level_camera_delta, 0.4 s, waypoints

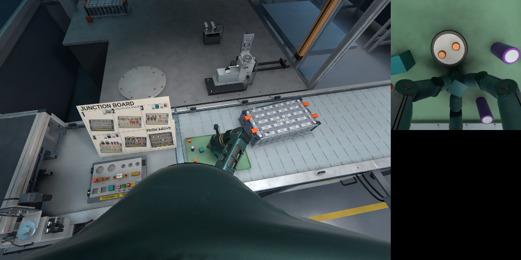R 116 820 329, 0 100 0, 93 0 -37, 22, tips 0 -16 151, 18 11 152, -17 10 152. Base. Camera 855, 0 87 50, 100 0 0

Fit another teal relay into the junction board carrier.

R500468500500500500485t500506498i487493494m512493494 B500500500
